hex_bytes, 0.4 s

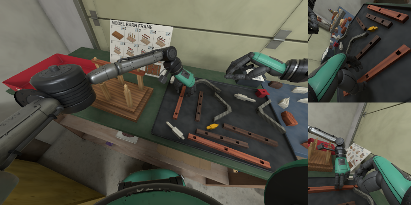R 287 240 327, -59 77 25, -47 -57 68, 0, tips 16 42 121, 26 46 124, 7 46 123, -10 42 58, -22 41 53. L 155 389 376, 7 98 19, -93 0 36, 36, tips 15 -21 125, 24 -73 125, 6 -73 126, -10 -40 66, -21 -39 60. Base. Camera 441, 1 78 62, 100 -1 0

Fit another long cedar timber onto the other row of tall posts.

800800800800800800FFF7DD6DD8768308888407FF88B84E7F480E7EE8097FF8028407FD91E80780181C9EE800800800800800800800800800800800800800800800800800800
